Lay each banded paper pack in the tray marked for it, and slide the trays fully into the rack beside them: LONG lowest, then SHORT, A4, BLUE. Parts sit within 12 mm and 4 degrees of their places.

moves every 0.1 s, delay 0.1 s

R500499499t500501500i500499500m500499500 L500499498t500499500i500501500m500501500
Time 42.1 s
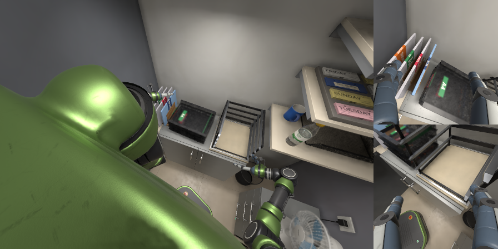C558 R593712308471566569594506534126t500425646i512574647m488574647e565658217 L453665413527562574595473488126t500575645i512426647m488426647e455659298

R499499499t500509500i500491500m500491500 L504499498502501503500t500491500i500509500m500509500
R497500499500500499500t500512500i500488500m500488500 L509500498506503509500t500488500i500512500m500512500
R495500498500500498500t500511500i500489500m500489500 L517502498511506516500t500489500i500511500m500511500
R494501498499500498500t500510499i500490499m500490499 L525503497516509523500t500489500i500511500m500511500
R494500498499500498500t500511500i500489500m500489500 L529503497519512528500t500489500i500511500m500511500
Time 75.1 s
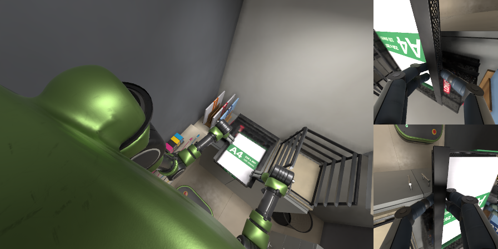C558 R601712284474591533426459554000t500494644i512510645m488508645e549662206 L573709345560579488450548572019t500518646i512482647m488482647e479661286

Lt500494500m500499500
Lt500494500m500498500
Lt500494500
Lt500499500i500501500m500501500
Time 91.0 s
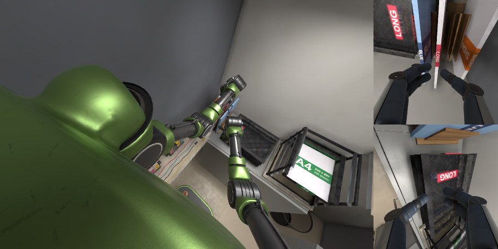C558 R577703349548580536553441561028t500477646i512522646m488522647e550644254 L573677413529594518427510568017t500517645i512483646m488484646e512632327

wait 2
R500502498 L500501498
R500508498e501507503 L500507498e502506502
R500516498e501515503 L500516498e502514502
R500522498e501523503 L500522498e502521502
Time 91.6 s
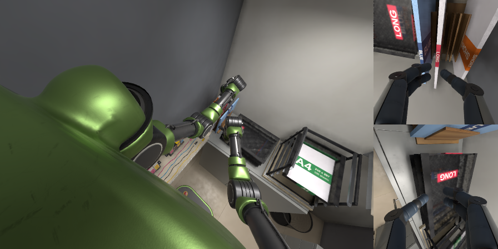C558 R577703350548580536553441561028t500477646i512522646m488522647e550644254 L573678413529594518427510568017t500517645i512483646m488484646e512632327

R500521499e501522503 L500521499e502521502
R500515499e501515503 L500514499e502514502
hold
hold
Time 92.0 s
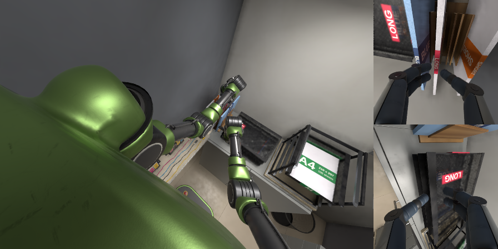C558 R577703349548580535553442561028t500477646i512522646m488522647e550644254 L573678413529594518427510568017t500517645i512483646m488484646e512632327

hold
hold
hold
hold
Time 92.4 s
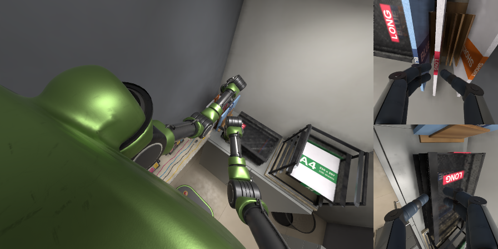C558 R577703350548580536553441561028t500477646i512522646m488522647e550644254 L573677413529594518427510568017t500517645i512483646m488484646e512632327

R504507501
R507515503
R509521504
R509523505t500505500i500496500m500496500
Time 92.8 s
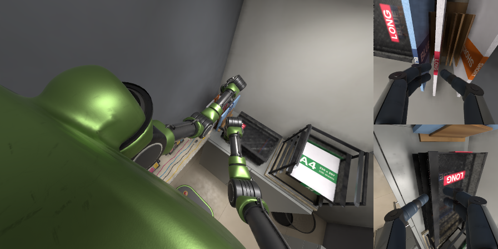C558 R579706351548580535553441561028t500477646i512522646m488522647e551643256 L573678413529594518427510568017t500517645i512483646m488484646e512632327

R508522505m500495500
R507519504t500505500i500495500m500495500
R505514502t500505500i500499500m500495500
R503510500t500505500i500501500m500495500
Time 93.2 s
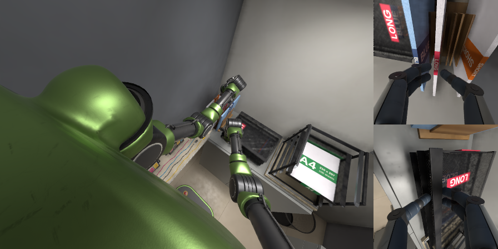C558 R581713352548580535553441561018t500482646i512518646m488517647e552640259 L573678413529594518427510568017t500517645i512483646m488484646e512632327

R501505499t500505500m500495500
Rt500505500m500495500
R500501498t500501500m500495500
R500501498m500495500
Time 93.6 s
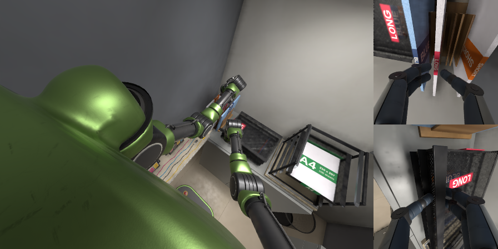C558 R582714353548580536553441561012t500487646i512520647m488513647e552639260 L573678413529594518427510568017t500517645i512483646m488484646e512632327

Rt500506498i500495499m500495498
Rt500518491i500486495m500487493
R500499498t500528484i500478491m500480489
R500498497500499500500t500527483i500480491m500478488
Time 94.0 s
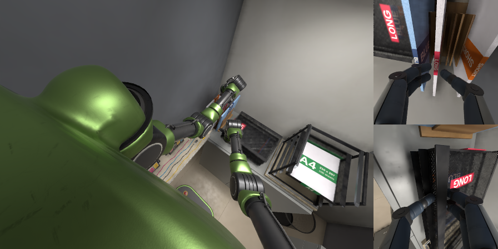C558 R582715352547581535553442561001t500493643i512512644m488510646e552639260 L573678413529594518427510568017t500517645i512483646m488484646e512632327

R499497486500494500500t500524486i500484493m500476488
R498497472500488499500t500523486
R498498454501480499500t500522487
R498497443501474499500
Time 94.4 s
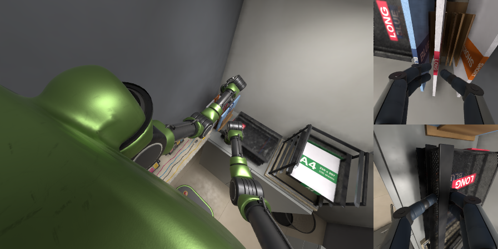C558 R581715348544581538549443565000t500494642i512511644m488510645e552642255 L573678413529594518427510568017t500517645i512483646m488484646e511632326

R499498438500470500500
R500498440498469500500
R502498444497468500500
R503498448496468500500
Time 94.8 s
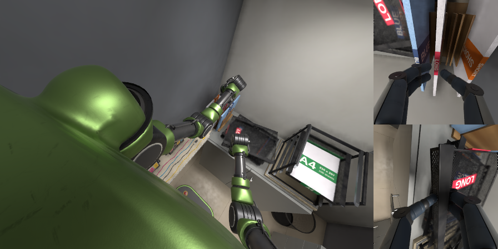C558 R580715331530582549527444578000t500494642i512511644m488509645e551655235 L573677413529594518427510568017t500517645i512483646m488484646e511632327

R504498452496468500500
R505499455495468500500
R506499457495468500500 L499499498
R507499458495468500500
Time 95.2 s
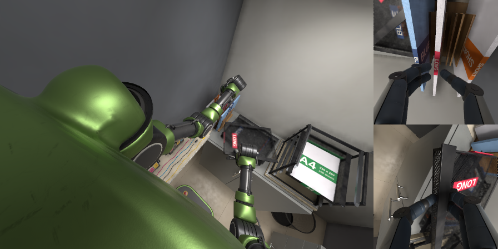C558 R581714316511585552499448585000t500494642i512511644m488508645e550660220 L573678413529594518427510568017t500517645i512483646m488484646e511632327

R509499460495468499500t500521488i500483492m500479489
R509499462495468498500
R510499464495467498500
R512499466495467497500
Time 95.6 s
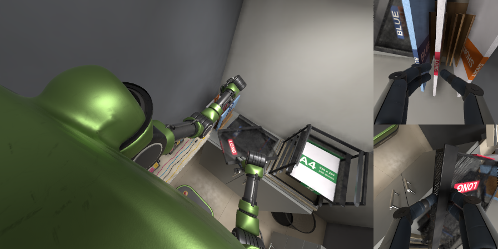C558 R584714304495588548470453583000t500494642i512512644m488507645e549662212 L573678413529594518427510568017t500517645i512483646m488484646e511632327

R515499467495467497500
R518499467495468497500
R525499466497468497500i500482491m500481490
R531499467498468498500
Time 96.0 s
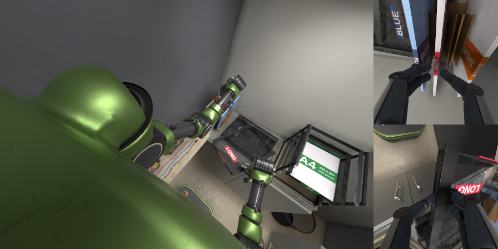C558 R589714293480590538439458567000t500494642i512512644m488506645e548662207 L573678413529594518427510568017t500517645i512483646m488484646e511632327

R535499470500472499500
R534499474500479499500
R525499482500491499500
R514499489500502499500
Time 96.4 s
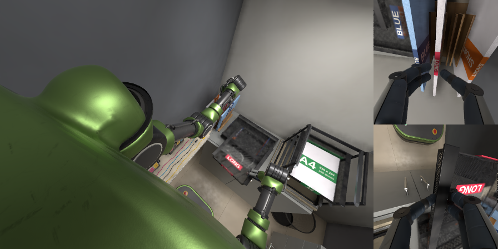C558 R598714285472591532424459551000t500494642i512511644m488506645e549662206 L573678413529594518427510568017t500517645i512483646m488484646e511632327

R505499495500506500500
hold
hold
hold
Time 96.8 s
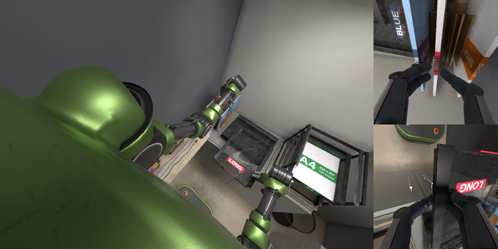C558 R601714283474591533426459554000t500494642i512510644m488507645e549662206 L573678413529594518427510568017t500517645i512483646m488484646e511632327

Rt500520489i500483491m500480489
hold
hold
hold
R499499499
R498499499
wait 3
L499508499
